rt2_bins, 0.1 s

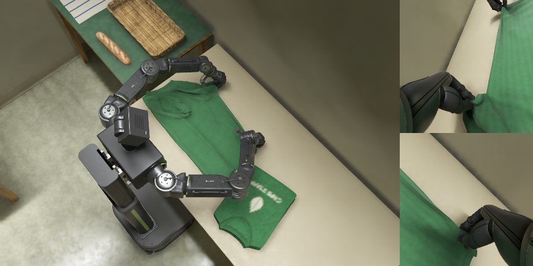R 588 -238 28, -17 1 -99, 98 -5 -17, 0, tips 13 29 105, 22 40 105, 4 42 107, -11 38 102, -23 40 92. L 669 137 40, -6 6 -100, -66 74 8, 0, tips 11 -31 105, 21 -39 105, 2 -41 107, -11 -38 102, -23 -40 92. Base. Camera -84 -728 2030, 23 33 -92, 77 -64 -4

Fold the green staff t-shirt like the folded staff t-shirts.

0 128 128 128 128 128 128 255 128 128 128 128 128 128 128 128 128 128 128 128 128 128 128 128 128 128 128 128 128 255 127 139 131 128 119 130 128 120 129 127 121 128 128 121 128 128 128 128
